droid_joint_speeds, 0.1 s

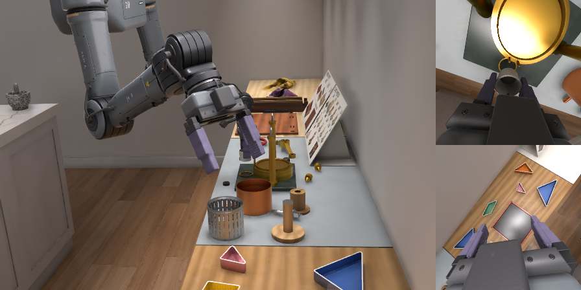R joints 4 7 39 116 14 -90 -9, 407 -596 475, 39 -38 -84, -70 -72 0, 94. L joints 0 10 32 64 -23 -68 2, 344 484 115, -1 -1 -100, 23 -97 1, 50. Torso joints 729. Base. Camera 487 -1400 758, -13 94 -30, 99 12 -5

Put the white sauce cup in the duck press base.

[0.01, 0.01, 0.00, -0.01, 0.00, 0.00, 0.00, 0.00, 0.28, 0.18, -0.35, -0.88, 0.43, 0.56, -0.04, 0.52, 0.000, 0.000, 0.000, 0.00]
